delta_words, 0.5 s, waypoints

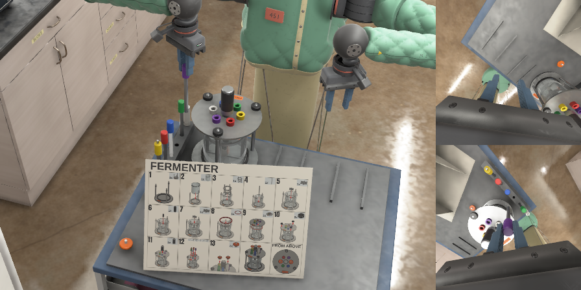R -66 957 1337, 0 100 0, -68 0 73, 20. L 355 1015 1260, 0 100 0, -98 0 -22, 40. Base. Camera 1304, 2 68 73, 100 -2 0

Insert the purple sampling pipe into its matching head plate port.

R right 82 up 46 near 39 tipaway 0 close 19 L right 1 down 1 near 1 B500500500
